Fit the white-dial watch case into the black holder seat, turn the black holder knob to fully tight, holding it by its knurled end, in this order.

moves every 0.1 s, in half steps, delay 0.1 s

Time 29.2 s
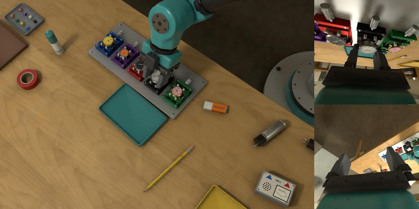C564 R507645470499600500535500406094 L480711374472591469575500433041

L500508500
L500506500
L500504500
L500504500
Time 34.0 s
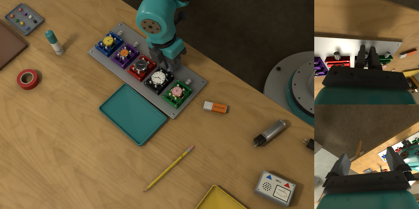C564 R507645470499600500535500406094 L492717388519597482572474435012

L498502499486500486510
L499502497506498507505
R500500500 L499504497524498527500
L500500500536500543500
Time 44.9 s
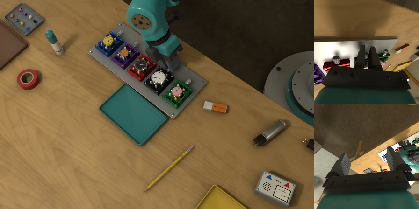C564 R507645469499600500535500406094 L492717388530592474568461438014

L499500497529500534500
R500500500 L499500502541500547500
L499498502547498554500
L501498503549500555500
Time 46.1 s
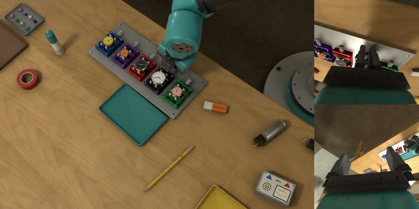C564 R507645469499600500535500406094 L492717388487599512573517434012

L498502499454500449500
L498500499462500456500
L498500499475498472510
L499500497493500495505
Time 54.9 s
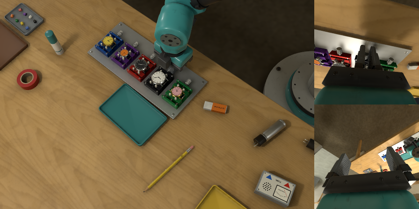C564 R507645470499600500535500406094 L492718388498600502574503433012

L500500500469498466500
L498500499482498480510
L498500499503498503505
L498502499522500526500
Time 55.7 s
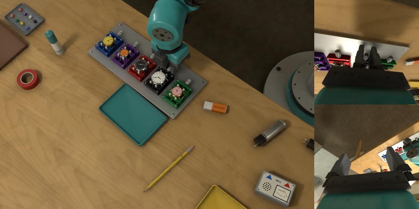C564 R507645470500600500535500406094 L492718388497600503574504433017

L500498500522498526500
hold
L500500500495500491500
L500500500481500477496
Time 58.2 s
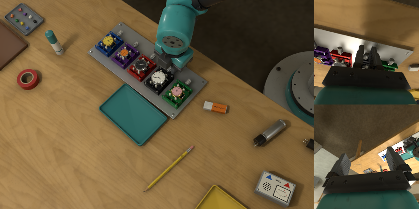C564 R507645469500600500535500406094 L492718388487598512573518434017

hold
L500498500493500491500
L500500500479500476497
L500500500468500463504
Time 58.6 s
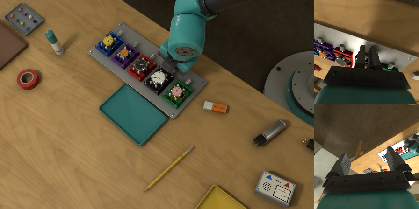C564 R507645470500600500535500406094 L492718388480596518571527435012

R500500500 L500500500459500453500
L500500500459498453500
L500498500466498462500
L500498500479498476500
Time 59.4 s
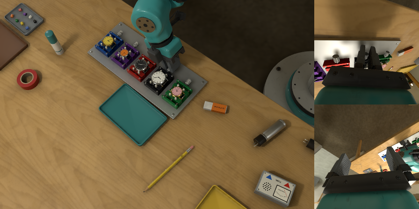C564 R507645469499600500535500406094 L492718387522596481571471436012

hold
hold
L500502500500500500500
L497490501
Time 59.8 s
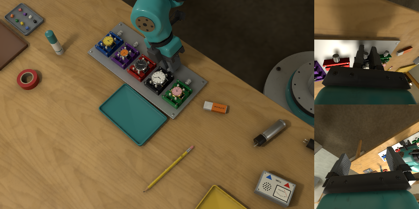C564 R507645470499600500535500406094 L492717387522596480571470436017

L495472507502500501540
L497444512507500509540
L501420518517500518540
L511406520521500524540
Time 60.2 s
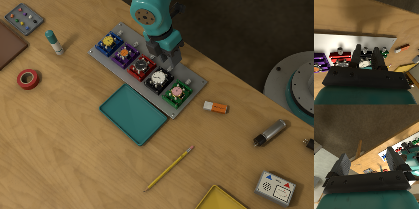C564 R507645469500600500535500406094 L492709389517597484572476435034

L520410519521500524540
L524424514518500520540
L520452510513500512538
L511474505507500505500
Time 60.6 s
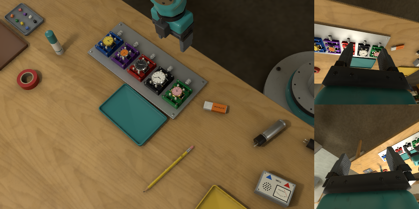C564 R507645469500600500535500406094 L496692393502600498574497433070

L504490502
L500498500502500501500
L500500500
L501500498500500500460
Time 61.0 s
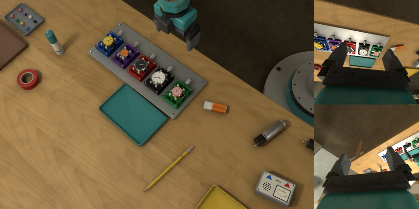C564 R507645469500600500535500406094 L497689393500600500574500433094

L499506497499500502460
L498512495503500503460
L496524490506500507460
L493534484509500510460
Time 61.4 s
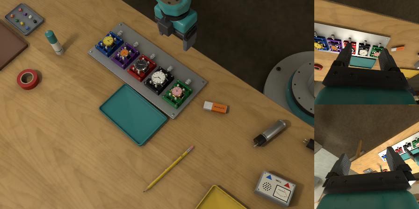C564 R507645469499600500535500406094 L497691393498600501574502433067

L493544484512500513460
L493548486512500513463
L491548485512500513500
L489548489514500514500
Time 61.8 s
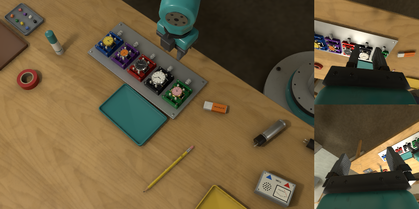C564 R507645469499600500535500406094 L495701389489599510574515434031

L491550490514500514500
L492550494512500513500
L493546497508500512500
L494540500506500507500
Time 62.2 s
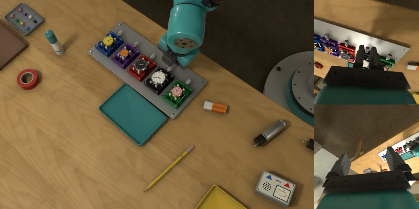C564 R507645469499600500535500406094 L493712387479596519572528436017

L497532501503500503500
L497520501502500501492
L497510501500500500500
hold
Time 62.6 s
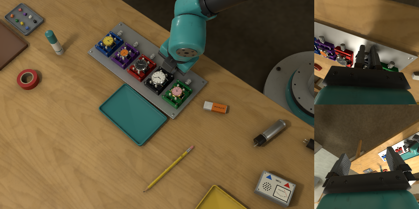C564 R507645469499600500535500406094 L492717388477595521571531437012

hold
hold
L498502499492498493497
L498504499482498480497
L500504500471500466504
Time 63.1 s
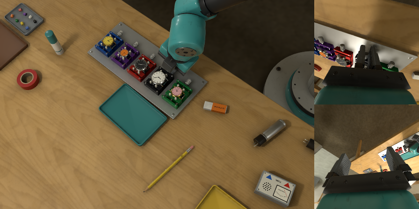C564 R507645470499600500535500406094 L492718388479596518571528436012

R500500500 L501504498461500454500
L501504498458498450500
L501502498467498460500
L500502500482498480510
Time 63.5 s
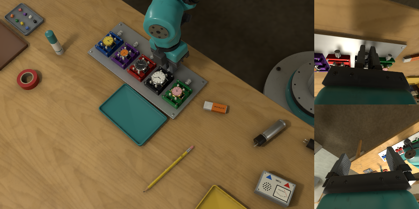C564 R507645470499600500535500406094 L492718388510599491573486433012

L498502499504498506505
L498504499525498528500
L500500500540500545500
R500500500 L500498500544500551500
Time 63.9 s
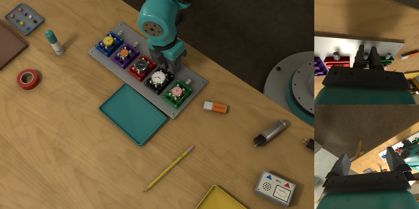C564 R507645469500600500535500406094 L492718387510599492574487434017

L500496500538500544500
L500498500526500530492
L500498500515500517500
L500498500
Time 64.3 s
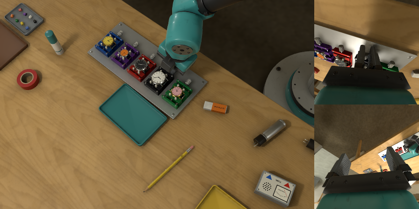C564 R507645470500600500535500406094 L492718388479596518571528436012

hold
L500498500496498494497
L500500500487498484504
L501500498475498472500
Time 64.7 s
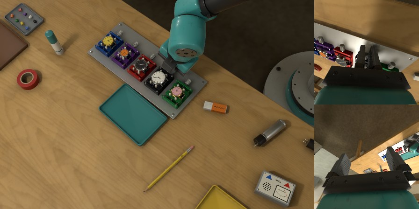C564 R507645469500600500535500406094 L492718388478596519571529436012

L501500498464500457500
L501500498458498450500
R500500500 L500498500462498456500
L500498500471498466500
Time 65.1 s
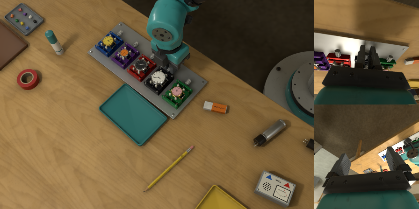C564 R507645470499600500535500406094 L492718387506600494574491433012

L500498500483498482500
hold
L501498498
R500500500
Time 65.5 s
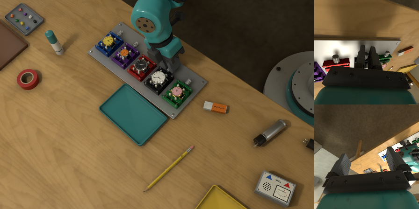C564 R507645469499600500535500406094 L492718387522596480571471436012

L500498500501498503510
L500498500505498509505
R500500500 L499498502513498516500
L497500501525500528500
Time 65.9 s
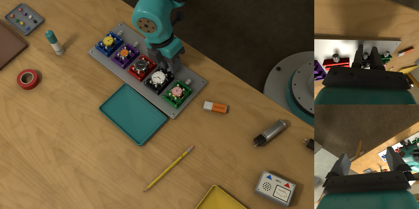C564 R507645469500600500535500406094 L492718387519597482572474436019

L497500501535500540500
L500500500541500547500
L500498500540500545500
L500498500531500534500
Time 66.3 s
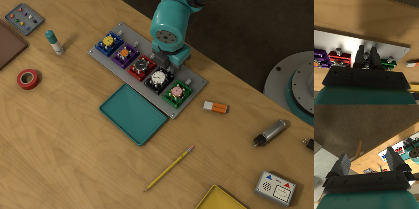C564 R507645470500600500535500406094 L492718388493600506574509434017

L500498500521500524492
L500502500503500503500
L500504500488500487500
L500504500474500468500
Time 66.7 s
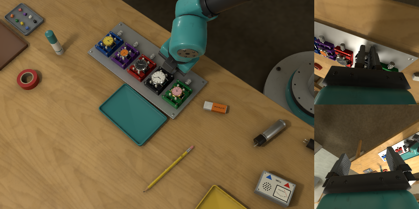C564 R507645469499600500535500406094 L492718388477595520571530436012

L500504500462500456500
L500504500457500452496
L500502500459498453500
L500500500468498463500
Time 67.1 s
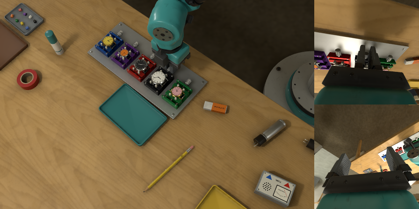C564 R507645470499600500535500406094 L492718387505600494574492433012

L500500500481498477510
L500500500497498497505
L500502500512500513500
L499498497526500530500
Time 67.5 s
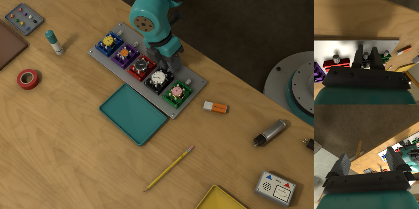C564 R507645469500600500535500406094 L492718388523595480571469437017

L497502501538500544500
L499498502542500550500
L499500502543500548500
L500498500534500538500
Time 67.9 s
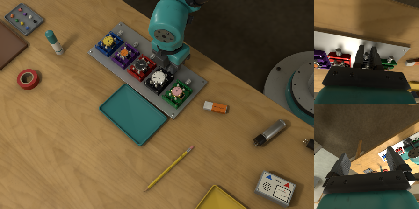C564 R507645470500600500535500406094 L492718388495600504574507433017

L501498498522500524492
L500500500505500504500
L500504500488500487500
L500504500474500470500
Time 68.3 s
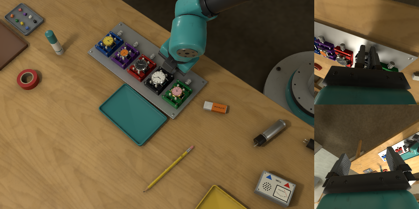C564 R507645470499600500535500406094 L492717388477595520571530436012

L500504500462500456500
L500504500458500450497
L501502498459498453497
L501502498468498463504
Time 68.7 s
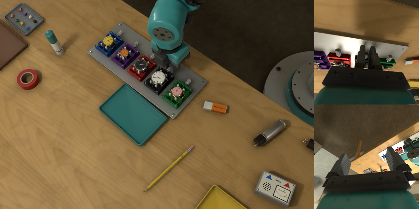C564 R507645470499600500535500406094 L492717388506600494574492433012

L501500498479498476510
L500500500499498502505
L498502499521500524500
L498500499535500540500
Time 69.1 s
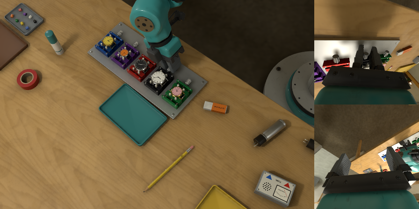C564 R507645469500600500535500406094 L492718387521596481571471436017

R500500500 L499502502546500551500
L499498502544500551500
L500498500537500541492
L500498500524500527500
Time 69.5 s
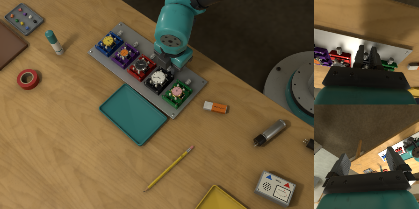C564 R507645469500600500535500406094 L492718388488599510573515434017

hold
L500500500496498494500
L500500500482498480497
L500502500469500466504
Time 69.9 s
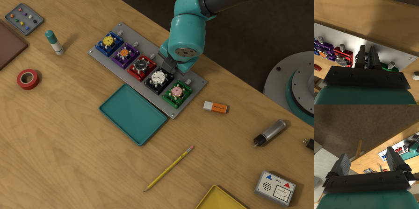C564 R507645469500600500535500406094 L492718388479596519571528436012

R500500500 L500502500459500453500
L500500500458498450500
L500500500465498460506
L500498500476498473504
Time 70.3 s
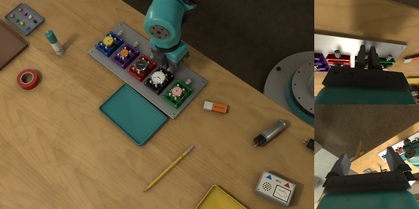C564 R507645469499600500535500406094 L492718387510599491573487433012

L500500500488498487500
hold
hold
hold
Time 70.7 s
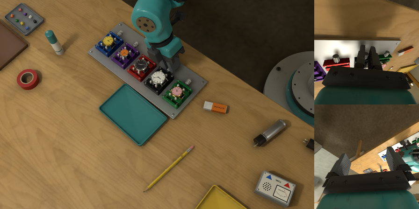C564 R507645469499600500535500406094 L492718387521596480571471436012

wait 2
L498500499511498511510
L498502499524498527505
L500502500535498540500
L499498502545500549500
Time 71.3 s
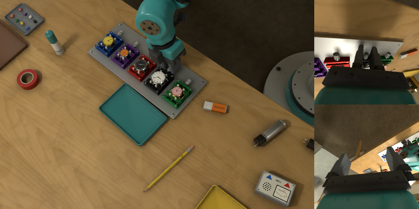C564 R507645469500600500535500406094 L492718387512599489573483434018

L500496500541500547500
L500498500532500537492
L500498500521500524500
hold
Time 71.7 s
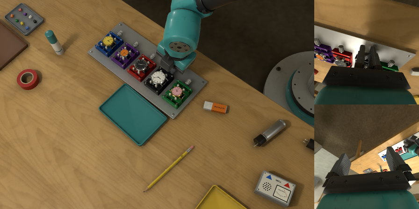C564 R507645470500600500535500406094 L492718388481597517572525435012

L498500499493498491500
L500500500479498476497
L501502498468500463504
R500500500 L501500498457500452500
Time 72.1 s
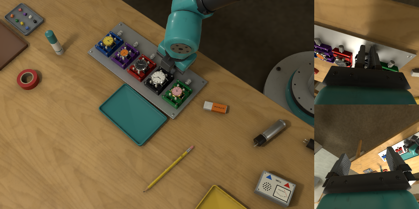C564 R507645470500600500535500406094 L492718388485598513573520434012

L501500498459498453500
L500500500465498460500
L501500498478498476500
L501500498491498490500
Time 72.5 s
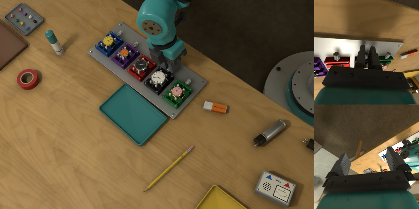C564 R507645470499600500535500406094 L492718387517597484572476435012

hold
R500500500
L501500498498498499510
L501500498498498499505
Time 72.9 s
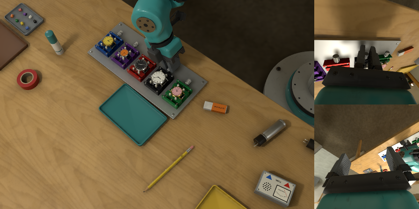C564 R507645470499600500535500406094 L492718387521596481571472436012

L500500500
L497490503
L495472507502500501540
L497444512508500507540
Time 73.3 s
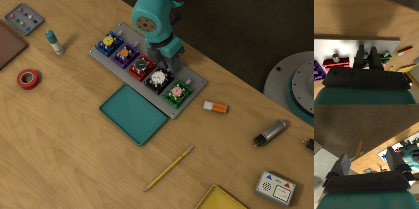C564 R507645470499600500535500406094 L492717387522596480571471436017

L504418517517500518540
L511406520521500524540
L520410519521500524540
L522428515516500519540
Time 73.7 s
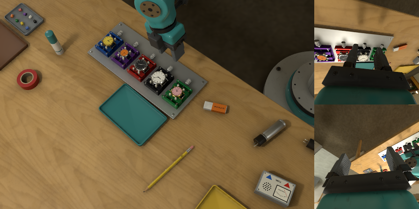C564 R507645470500600500535500406094 L493701391511599490574486434048

L519450508512500513538
L511474505508500506500
hold
L502500501
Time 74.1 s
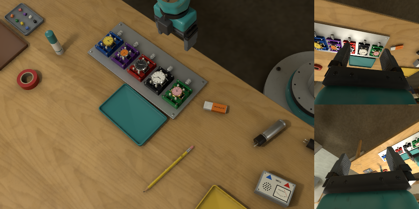C564 R507645470500600500535500406094 L497689393500600500574500433084

hold
hold
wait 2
L500502500
hold
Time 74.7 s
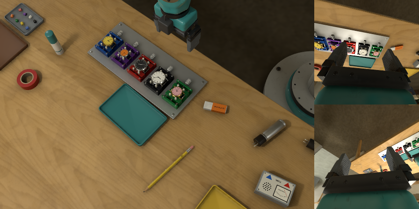C564 R507645470499600500535500406094 L497689393500600500574500433094

hold
hold
hold
hold
